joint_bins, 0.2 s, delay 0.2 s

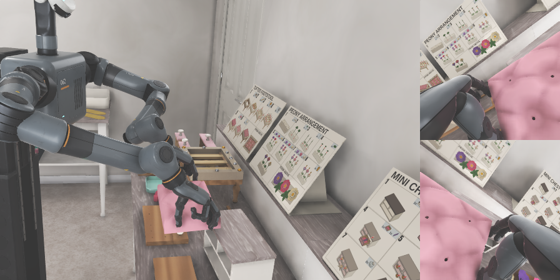R joints 52 85 -74 111 51 -37 51, 603 -314 208, 1 -1 -100, 99 16 1, 69, tips 15 5 124, 27 89 125, 6 92 125, -13 41 64. L joints 71 25 -84 103 38 -98 118, 528 -62 206, 1 1 -100, -92 -40 -1, 46, tips 15 -4 124, 27 -90 125, 6 -44 73, -13 -40 65. Torso joints 744. Base. Camera 676 -1238 759, -5 95 -32, 99 8 8

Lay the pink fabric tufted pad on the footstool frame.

136 111 124 129 117 113 143 194 128 128 128 128 128 128 128 128 128 128 128 128 121 153 130 145 124 134 122 130 128 128 128 128 128 128 128 128 128 128 128 128 127 128 128 128
